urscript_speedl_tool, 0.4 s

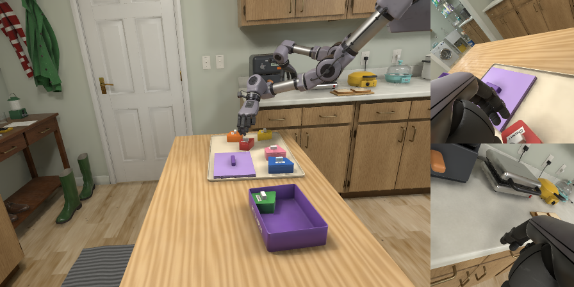R 444 296 1804, -4 100 4, 73 0 69, 96, tips 15 -12 123, 26 105 124, 5 106 125, -16 106 122, -40 102 103. L 108 389 1154, -3 100 -6, 47 7 88, 33, tips 15 -22 124, 23 -71 125, 5 -71 125, -11 -41 66, -27 -38 59. Base. Camera 475, -2 36 93, 100 6 0

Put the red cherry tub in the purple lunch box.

speedl(in_tool([0.000, 0.000, 0.000, 0.00, 0.00, 0.00]), a=5) # right
rq_move(0) # right
set_thumb([0.000, 0.000, 0.000]) # right
set_index([0.000, 0.000, 0.000]) # right
set_middle([0.000, 0.000, 0.000]) # right
set_ring([0.000, 0.000, 0.000]) # right
set_little([0.000, 0.000, 0.000]) # right
speedl(in_tool([-0.003, 0.001, 0.063, 0.00, 0.00, 0.00]), a=5) # left
rq_move(210) # left
set_thumb([0.000, -0.018, 0.000]) # left
set_index([-0.001, 0.014, 0.000]) # left
set_middle([0.000, 0.014, 0.000]) # left
set_ring([0.000, 0.000, 0.000]) # left
set_little([0.000, 0.000, 0.000]) # left
set_base([0.000, 0.000, 0.000])
